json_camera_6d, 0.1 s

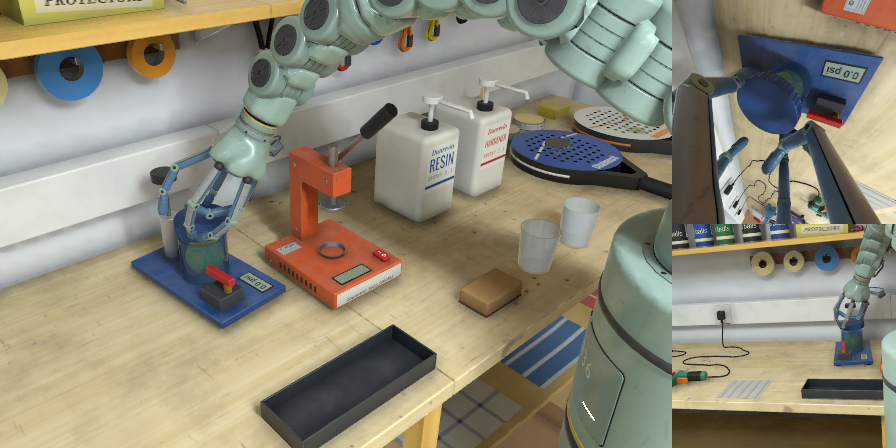R -222 12 1003, -50 76 40, 5 49 -87, 60, tips 0 -90 189, -33 11 144, 5 7 192, -6 8 192, -62 -20 192. Camera 638, 1 -87 -49
{"arm": {"position": [-0.222, 0.012, 1.003], "rotation": [0.862, 0.416, 0.290, 0.053, 0.494, -0.868], "gripper": 0.060, "thumb": [0.000, -0.090, 0.189], "index": [-0.033, 0.011, 0.144], "middle": [0.005, 0.007, 0.192], "ring": [-0.006, 0.008, 0.192], "little": [-0.062, -0.020, 0.192]}}

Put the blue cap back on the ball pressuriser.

{"arm": {"position": [-0.222, 0.013, 1.004], "rotation": [0.857, 0.423, 0.293, 0.053, 0.494, -0.868], "gripper": 0.045, "thumb": [0.000, -0.059, 0.193], "index": [-0.033, 0.010, 0.144], "middle": [-0.007, -0.009, 0.182], "ring": [0.003, -0.005, 0.185], "little": [-0.062, -0.020, 0.192]}}
